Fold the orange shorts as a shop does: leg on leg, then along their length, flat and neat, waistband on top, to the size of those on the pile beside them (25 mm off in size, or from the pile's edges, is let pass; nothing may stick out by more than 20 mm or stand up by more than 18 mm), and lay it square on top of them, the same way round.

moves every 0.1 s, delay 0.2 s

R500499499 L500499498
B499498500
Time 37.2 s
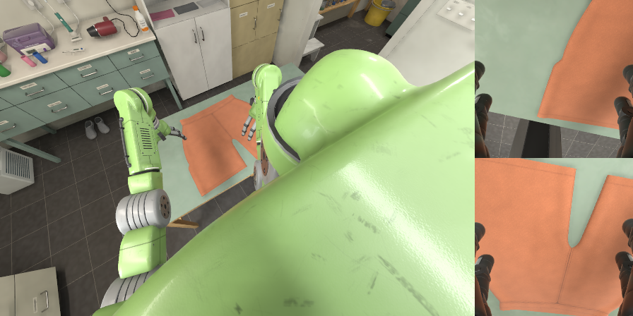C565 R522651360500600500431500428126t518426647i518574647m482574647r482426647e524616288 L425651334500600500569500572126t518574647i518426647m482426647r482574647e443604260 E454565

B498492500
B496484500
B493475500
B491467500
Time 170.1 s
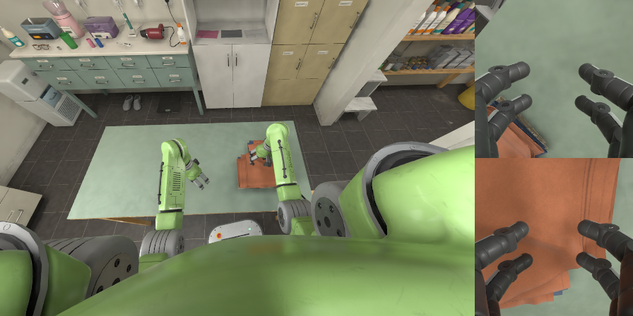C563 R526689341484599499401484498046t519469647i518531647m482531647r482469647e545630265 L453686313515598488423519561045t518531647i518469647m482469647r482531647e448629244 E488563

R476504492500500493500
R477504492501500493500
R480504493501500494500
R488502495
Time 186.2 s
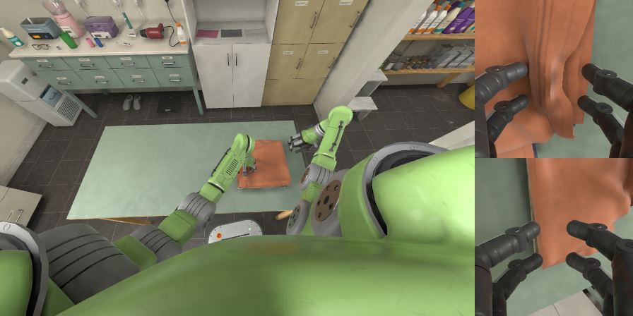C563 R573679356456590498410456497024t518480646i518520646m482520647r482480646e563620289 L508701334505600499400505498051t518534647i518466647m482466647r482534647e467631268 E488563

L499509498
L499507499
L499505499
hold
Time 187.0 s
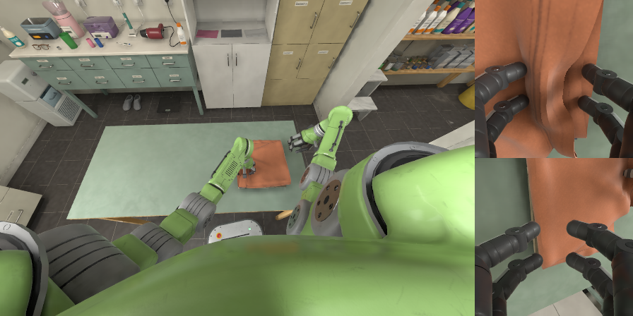C563 R573679356456590498410456497024t518480646i518520646m482520647r482480646e564620290 L508705335505600500400505498051t518534647i518466647m482466647r482534646e467632269 E488563

L502502499t500495500i500505500m500505500
L502502499500500501500t500495500i500505500m500505500
L502502498t500495500i500505500m500505500r500495500
L502502498t500495500i500505500m500505500r500495500
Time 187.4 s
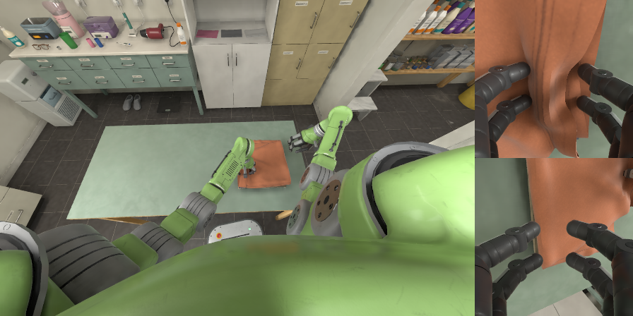C563 R573679356456590498410456497024t518480646i518520646m482520647r482480646e564620290 L509705335505600500400505498042t518529647i518470647m482470647r482531646e468632269 E488563

L501502499t500495500i500505500m500505500r500495500
L501502499t500494500i500505500m500505500r500495500
L501502498t500494500i500505500m500505500r500495500
L502502498500500501500t500494500i500505500m500505500r500495500
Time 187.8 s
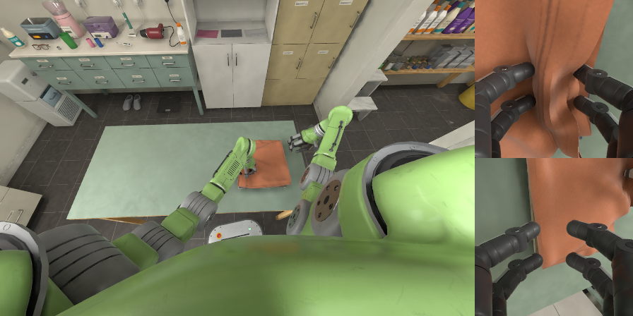C563 R573679356456590498410456497024t518480646i518520646m482520647r482480646e563620290 L510705335505600500400505498034t518524647i518474647m482474647r482529647e468631269 E488563

Lt500494500i500505500m500505500r500495500
L501502498t500494500i500505500m500505500r500495500
L501502498t500493499i500505500m500505500r500494500
L501503498t500493499i500505500m500505500r500494500
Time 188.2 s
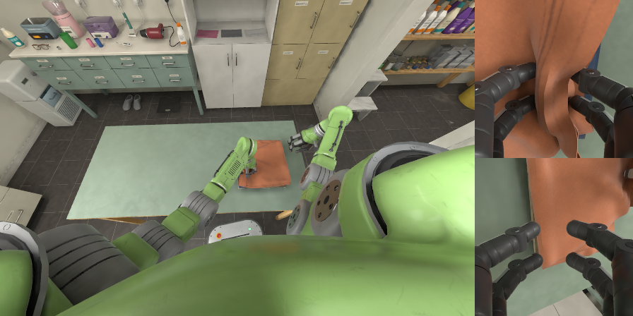C563 R573679356456590498410456497024t518480646i518520646m482520647r482480646e563620290 L511705335504600500400504498022t518517647i518479647m482479647r482524647e469631270 E488563

L501503498t500493499i500505500m500505500r500494499
L501502498500500501500i500505500m500505500r500494500
L501502499t500495500i500505500m500505500r500494500
L501503499t500495500i500505500m500505500r500494500
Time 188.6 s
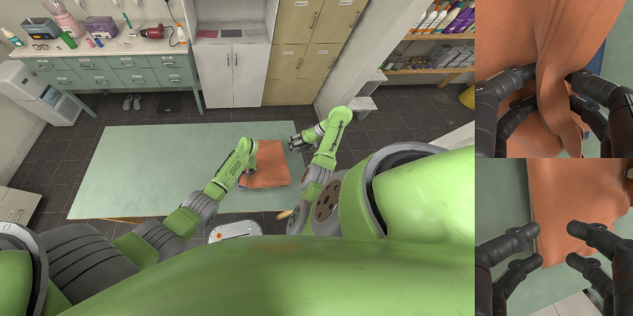C563 R573679356456590498410456497024t518480646i518520646m482520647r482480646e563620290 L512705335504600500400504498012t518511647i518483647m482483647r482520647e469631270 E488563

L501503498t500494500i500505500m500505500r500493500
L501503498500500501500t500498499i500505500m500505500r500493499
L501503498i500506500m500506500r500492499
L502503498i500507499m500506499r500496498
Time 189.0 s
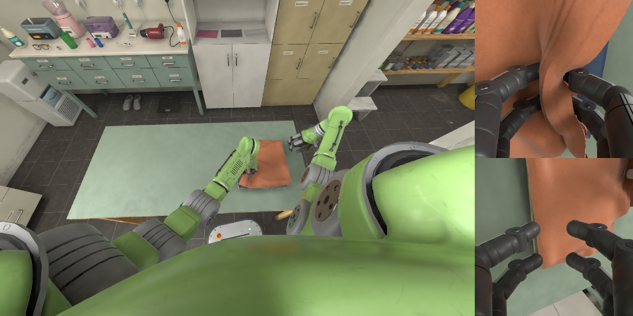C563 R573679356456590498410456497024t518480646i518520646m482520647r482480646e564620290 L513705335504600500400504498008t518510648i518485647m482486647r482516648e470630271 E488563

Li500502499m500507499
Lm500507499r500496498
Lm500507499
Lt500487494i500516493m500516492r500482492
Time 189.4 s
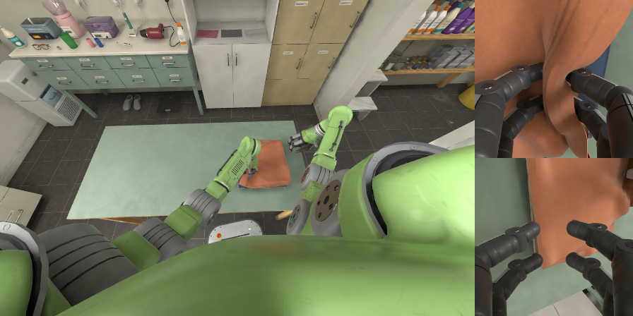C563 R573679356456590498410456497024t518480646i518520646m482520647r482480646e564620290 L514705335503600501400503498008t518512648i518488647m482490647r482517648e471630271 E488563

Lt500477488i500531484m500529483r500467483
L497498498t500470481i500540473m500538472r500458473
L496491498499500499500i500538475m500535475r500461475
L495486498
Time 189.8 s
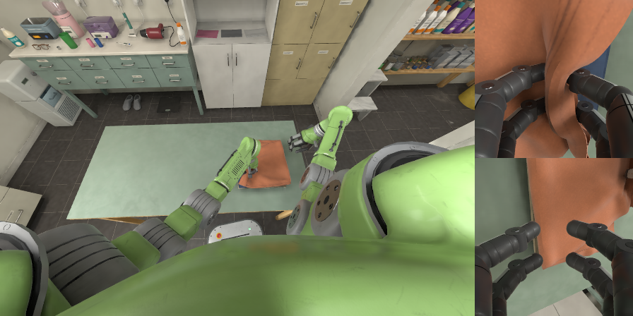C563 R573679356456590498410456497024t518480646i518520646m482520647r482480646e564620290 L514705335503600500400503498002t518509647i518491645m482494645r482513646e471630271 E488563

L494484498500500499500
L490484499500500498500
L486486499500500497500
L484487498500500497500
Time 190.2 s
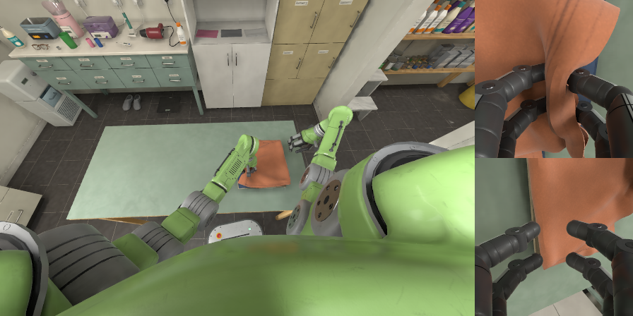C563 R573679356456590498410456497024t518480646i518520646m482520647r482480646e563620289 L511699334505600500400505498001t518509646i518491645m482494645r482512646e468631268 E488563

L484486498500500497500
L484485499500500497500
L483485499500500497500
L483485498500500497500
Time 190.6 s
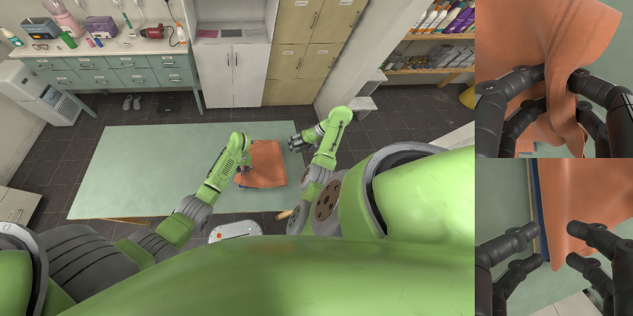C563 R573679356456590498410456497024t518480646i518520646m482520647r482480646e563620289 L506695334509600500400509498001t518509646i518491645m482494645r482512646e465631266 E488563

L482485498500500497500
L480486499500500497500
L478488499500500498500
L477491498500500498500
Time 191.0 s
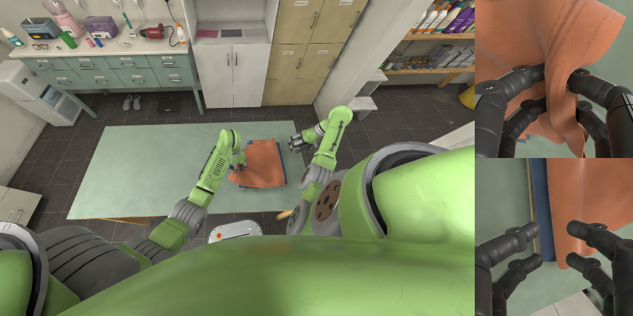C563 R573679356456590498410456497024t518480646i518520646m482520647r482480646e563620289 L499688334514599501401514498001t518509646i518491645m482494645r482512646e460632263 E488563

L476492498
L476492499500500499500
L476492498500500499500
L476492498500500498500
